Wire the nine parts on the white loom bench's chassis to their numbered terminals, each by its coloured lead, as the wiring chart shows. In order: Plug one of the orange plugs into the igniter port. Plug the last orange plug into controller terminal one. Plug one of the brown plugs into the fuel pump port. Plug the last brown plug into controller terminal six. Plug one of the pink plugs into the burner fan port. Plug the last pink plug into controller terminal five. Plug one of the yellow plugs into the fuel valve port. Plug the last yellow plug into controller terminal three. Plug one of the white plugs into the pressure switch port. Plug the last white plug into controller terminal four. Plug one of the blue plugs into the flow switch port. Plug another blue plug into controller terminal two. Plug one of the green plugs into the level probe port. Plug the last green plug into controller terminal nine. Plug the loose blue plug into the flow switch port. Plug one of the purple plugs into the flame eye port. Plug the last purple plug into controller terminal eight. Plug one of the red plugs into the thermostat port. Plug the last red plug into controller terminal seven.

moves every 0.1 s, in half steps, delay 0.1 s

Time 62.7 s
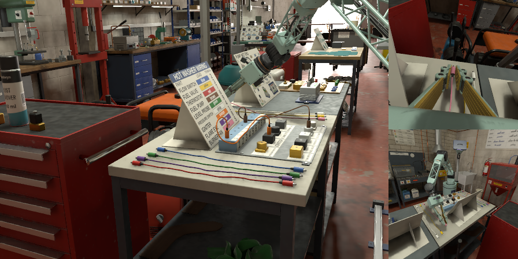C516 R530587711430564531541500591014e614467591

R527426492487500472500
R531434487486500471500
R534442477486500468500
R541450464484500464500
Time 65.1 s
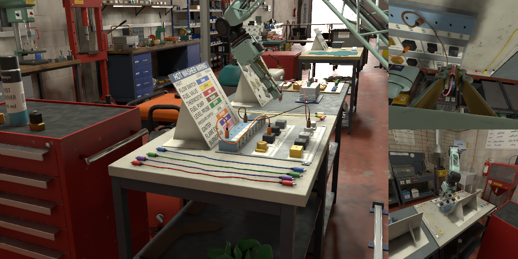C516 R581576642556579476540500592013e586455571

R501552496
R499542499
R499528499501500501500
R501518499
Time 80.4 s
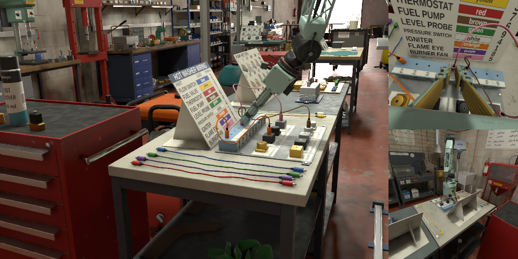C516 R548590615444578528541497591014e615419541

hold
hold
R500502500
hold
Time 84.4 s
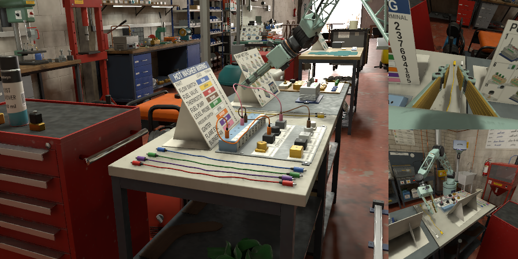C516 R557576711429564530540501592026e630458587

R453544528
R454542523
R454540520
R456540519
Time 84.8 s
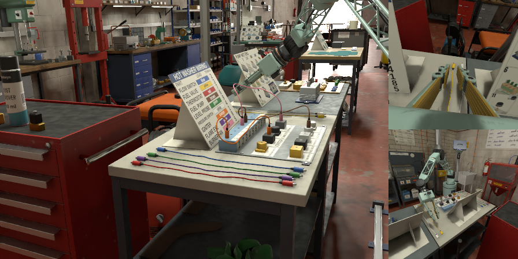C516 R547585716428563530540501592026e625467593

R457538517
R458538519
R463534517
R474524511
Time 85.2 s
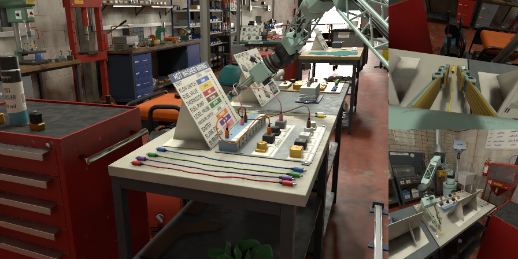C516 R539592720428563531540501592026e619475597

R482516508
R489510503
R494508503501502501500
hold
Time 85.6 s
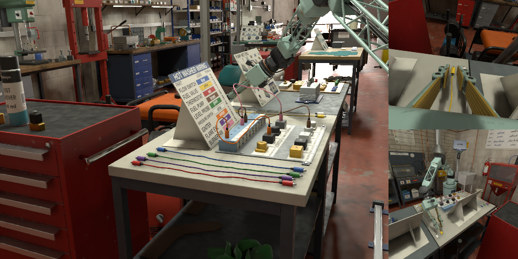C516 R536595721428562531541501591026e618477598

R499500501
hold
hold
R494508503
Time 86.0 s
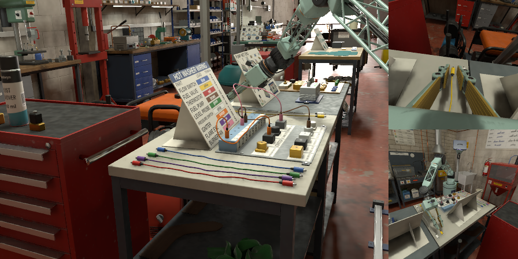C516 R536595721428562532541500591026e618477598

R487518505
R482530508500502500500
R483530509
R488528508
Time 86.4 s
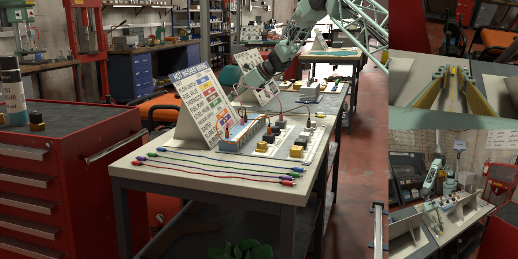C516 R533600723428562532541501591026e615481600

R492526506
R494514503501502501500
R496506502
hold
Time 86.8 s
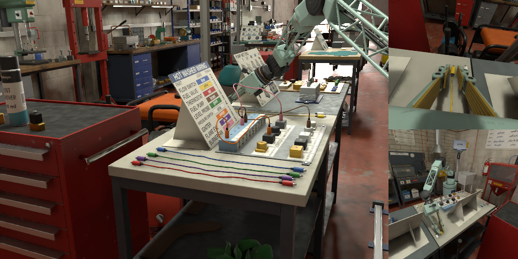C516 R531603724428561533542500591026e614484601

R500504500
hold
R500504500499500499490
R500504500499500499490
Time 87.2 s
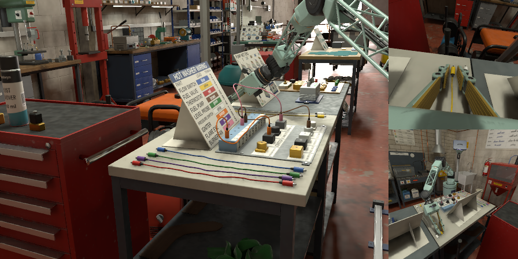C516 R531603724428561533542500591026e614484601

R500504500500500500490
R499504499500500500481
hold
hold
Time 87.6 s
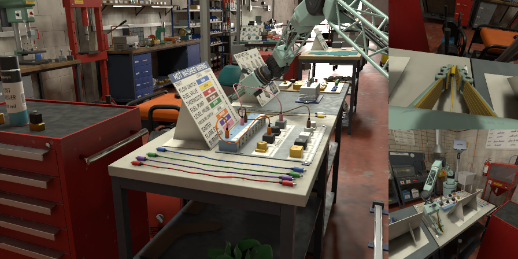C516 R531603724429562533542500591014e614484601

hold
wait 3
R500480500
R503454500500500500500
R508424500501500499500
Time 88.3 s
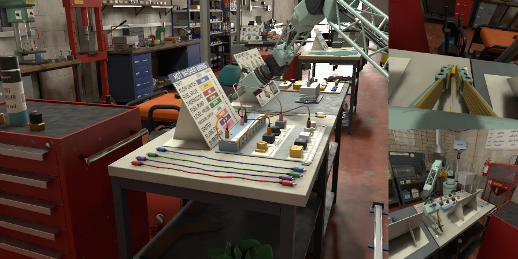C516 R531599724428561534542500591013e614481600

R514412499503500500500
R522406496504498498500
R529404492503498497500
R539410476498496493500
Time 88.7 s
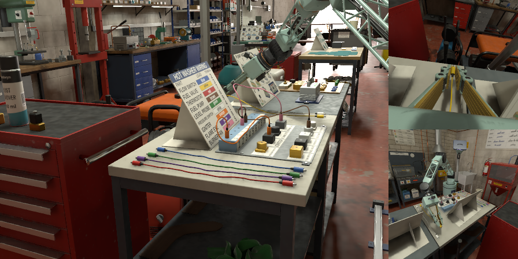C516 R536580723429561535542497590013e618469593

R542420457494496489500
R542438430487494485500
R540458409482492481500
R538474399479492478500
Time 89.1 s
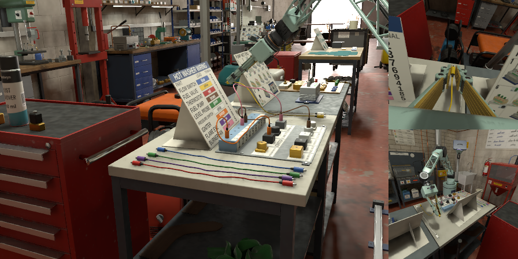C516 R544567712433567531541498591013e621457585

R536480395478492477500
R532486394478492474500
R531490392478490474500
R531492390478492471500
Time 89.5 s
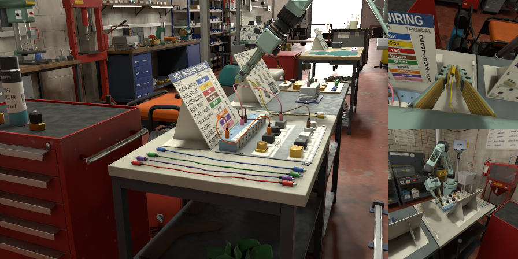C516 R552562688444581519537504593013e623439570

R532496391478492471500
R532496391479492470500
R531498392480492468500
R528500390482494467500
